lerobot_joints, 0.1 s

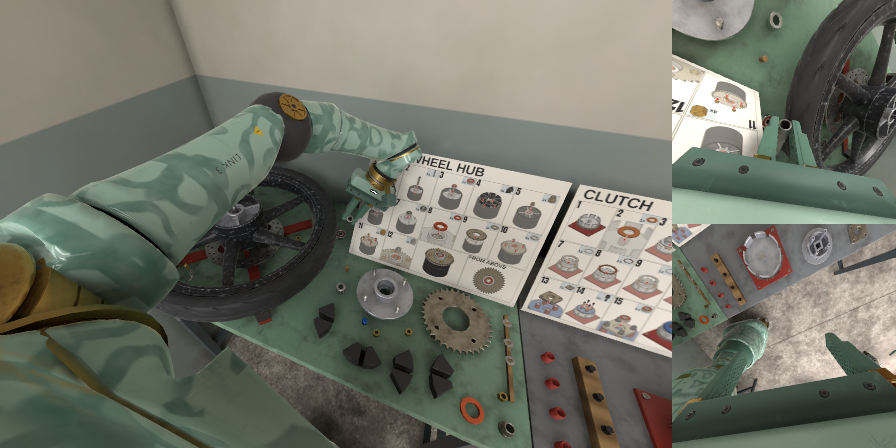R joints 27 133 -18 112 159 -97 33, 314 -476 381, 1 0 -100, 0 -100 0, 110. L joints 101 17 -131 51 -106 111 -160, 550 290 116, -34 36 -87, -38 80 47, 16. Torso joints 331. Base. Head 35 45. Camera 136 47 570, 58 41 -71, 57 -82 0
{"right_j1.pos": 26.5, "right_j2.pos": 133.1, "right_j3.pos": -18.5, "right_j4.pos": 112.0, "right_j5.pos": 159.4, "right_j6.pos": -96.6, "right_j7.pos": 33.5, "right_grip.pos": 100, "left_j1.pos": 101.4, "left_j2.pos": 16.5, "left_j3.pos": -130.6, "left_j4.pos": 51.4, "left_j5.pos": -105.6, "left_j6.pos": 110.7, "left_j7.pos": -160.1, "left_grip.pos": 15, "t1.pos": 331.2, "forward.pos": 0.0, "left.pos": 0.0, "turn_left.pos": 0.0, "pan.pos": 34.9, "tilt.pos": 45.0}

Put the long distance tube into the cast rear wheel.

{"right_j1.pos": 26.6, "right_j2.pos": 133.1, "right_j3.pos": -18.5, "right_j4.pos": 112.0, "right_j5.pos": 159.4, "right_j6.pos": -96.6, "right_j7.pos": 33.5, "right_grip.pos": 100, "left_j1.pos": 101.1, "left_j2.pos": 16.3, "left_j3.pos": -130.4, "left_j4.pos": 53.7, "left_j5.pos": -105.3, "left_j6.pos": 111.3, "left_j7.pos": -156.6, "left_grip.pos": 7, "t1.pos": 331.2, "forward.pos": 0.0, "left.pos": -0.1, "turn_left.pos": 0.0, "pan.pos": 34.8, "tilt.pos": 45.0}
